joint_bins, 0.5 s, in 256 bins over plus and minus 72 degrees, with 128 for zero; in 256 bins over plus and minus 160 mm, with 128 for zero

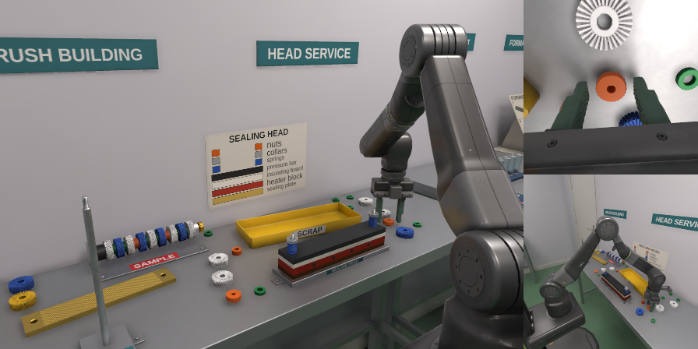R joints 27 50 76 0 54 8, 527 -316 804, -1 0 -100, -57 -82 0, 47. Torso joints 391. Base. Camera -174 582 1283, 80 -51 -30, -54 -84 0

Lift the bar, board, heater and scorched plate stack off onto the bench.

126 110 125 128 148 158 168 128 128 128 128
